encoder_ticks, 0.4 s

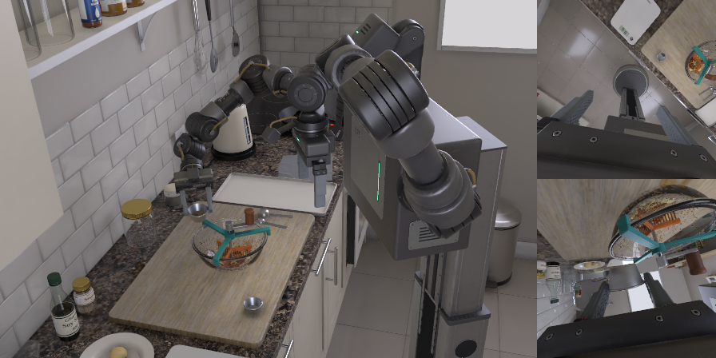R joints 96 63 -126 91 -17 51 -129, 511 -321 174, 2 87 -50, -100 3 0, 59. L joints 146 26 -90 132 -68 53 -153, 302 138 464, 0 0 -100, 0 -100 0, 110. Torso joints 876. Base. Camera 578 1158 1063, -16 -86 -48, -98 21 -5
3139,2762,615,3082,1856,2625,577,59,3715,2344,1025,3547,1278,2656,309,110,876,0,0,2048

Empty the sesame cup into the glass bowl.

3123,2714,613,3116,1850,2577,560,49,3715,2344,1026,3548,1278,2656,311,110,876,0,0,2048
